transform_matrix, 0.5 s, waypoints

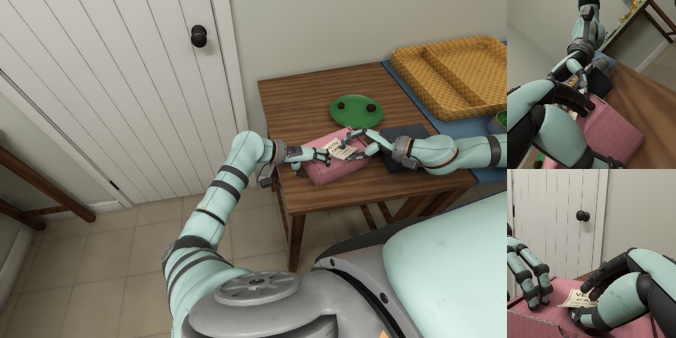R 408 -99 82, 24 76 -61, 92 3 39, 18, tips 12 24 105, 18 54 106, 3 55 105. L 404 -5 53, -7 -44 -89, 14 88 -45, 66, tips 12 0 104, 18 -78 105, 3 -79 105. Base. Camera 50 227 614, 59 -11 -80, -30 -95 -9
right matrix: -0.314 0.919 0.237 0.408 0.652 0.027 0.758 -0.099 0.691 0.393 -0.607 0.082; gripper: 0.018; thumb: 0.012 0.024 0.105; index: 0.018 0.054 0.106; middle: 0.003 0.055 0.105
left matrix: -0.987 0.145 -0.070 0.404 0.161 0.882 -0.443 -0.005 -0.002 -0.449 -0.894 0.053; gripper: 0.066; thumb: 0.012 0.000 0.104; index: 0.018 -0.078 0.105; middle: 0.003 -0.079 0.105
base: 0.000 0.000 0.000

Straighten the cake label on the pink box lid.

right matrix: -0.313 0.920 0.237 0.410 0.651 0.026 0.758 -0.097 0.691 0.392 -0.607 0.081; index: 0.018 0.054 0.105
left matrix: -0.987 0.142 -0.073 0.404 0.159 0.894 -0.419 -0.002 0.006 -0.426 -0.905 0.046; gripper: 0.051; middle: 0.003 -0.057 0.103
